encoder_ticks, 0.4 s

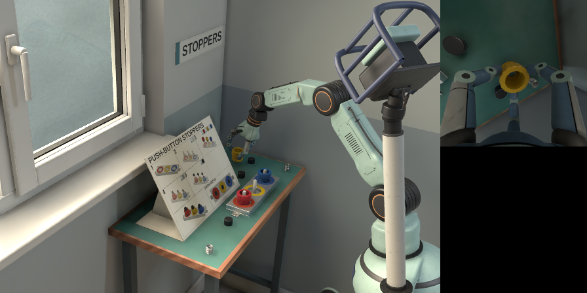R joints 21 30 76 19 46 19, 621 -194 60, 34 4 -94, 61 -77 19, 48, tips 0 -31 146, 29 16 146, -28 17 146. Torso joints 106. Base. Camera -207 1464 997, 43 -78 -44, -86 -50 5
2289,2393,2908,2260,2570,2262,48,0,-31,146,29,16,146,-28,17,146,106,0,0,2048

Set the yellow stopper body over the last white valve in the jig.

2246,2206,3198,2335,2365,2209,33,0,-23,144,19,11,143,-18,10,143,106,0,0,2048
